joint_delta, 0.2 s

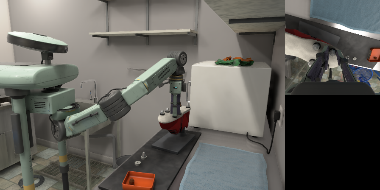R joints 31 114 -68 76 -69 116 -125, 733 102 1119, 0 0 -100, -1 -100 0, 23. Torso joints 617. Base. Camera 779 -895 1406, -19 96 -21, 98 20 0

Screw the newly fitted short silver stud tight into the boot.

R503506492501508493492489 B500500500
